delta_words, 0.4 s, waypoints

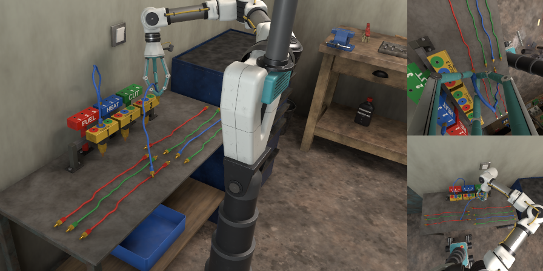R -126 717 1442, 13 97 -23, 15 -24 -96, 5, tips 0 -13 196, 4 5 198, -2 7 198. Base. Camera 929, 4 53 85, 100 -8 0

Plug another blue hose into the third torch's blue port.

R left 58 down 8 away 56 tipnear 7 ccw 3 tipleft 4 open 41t500524491i461478475m535474477 B500500500
